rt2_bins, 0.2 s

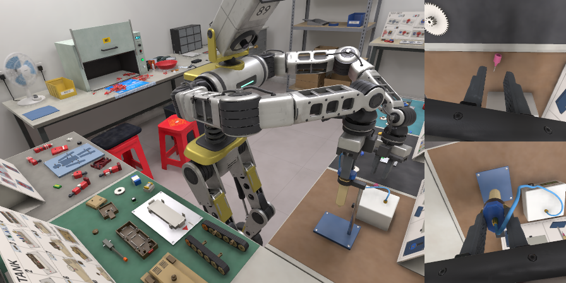R 494 -90 225, 0 0 -100, -2 100 0, 27. L 540 187 62, -4 -17 -98, 97 -23 0, 26. Base. Camera 616 -723 669, -60 62 -51, 75 66 -8

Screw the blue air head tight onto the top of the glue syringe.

0 128 128 125 128 128 128 255 128 128 128 128 128 128 194 128 128 128
